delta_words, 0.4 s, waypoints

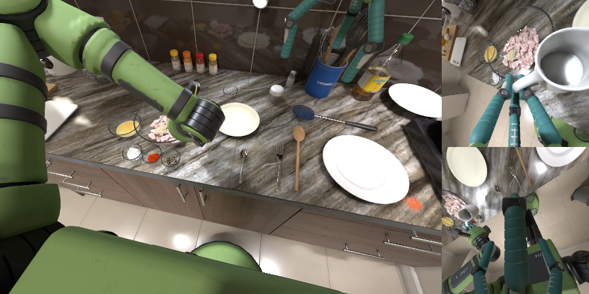R 163 152 282, 0 100 0, 98 0 -20, 102. L -132 388 353, -44 69 58, 87 17 46, 12. Camera 1430, 0 81 58, 100 0 0

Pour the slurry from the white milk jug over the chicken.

R right 0 L left 83 up 21 away 46 tipnear 4 cw 9 tipleft 8 close 12
